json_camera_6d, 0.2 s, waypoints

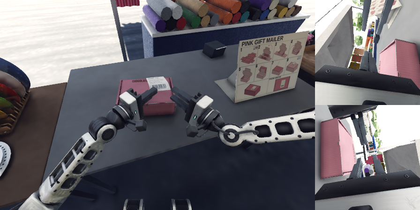R 61 -37 443, -67 -58 46, 0 -62 -78, 30. L -15 -50 457, 68 -58 46, -1 62 78, 0. Base. Head 0 50. Camera 516, 0 -64 -77
{"right": {"position": [0.061, -0.037, 0.443], "rotation": [-0.738, 0.529, -0.418, -0.003, -0.622, -0.783], "gripper": 0.030}, "left": {"position": [-0.015, -0.050, 0.457], "rotation": [0.738, 0.532, -0.415, -0.006, 0.620, 0.784], "gripper": 0.000}, "base": [0.000, 0.000, 0.000], "head": [0.001, 0.874]}

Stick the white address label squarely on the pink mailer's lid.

{"right": {"position": [0.062, -0.037, 0.443], "rotation": [-0.738, 0.526, -0.423, 0.002, -0.625, -0.780], "gripper": 0.030}, "left": {"position": [-0.016, -0.050, 0.457], "rotation": [0.748, 0.523, -0.408, -0.008, 0.622, 0.783], "gripper": 0.000}, "base": [0.037, 0.002, 0.075], "head": [0.002, 0.871]}
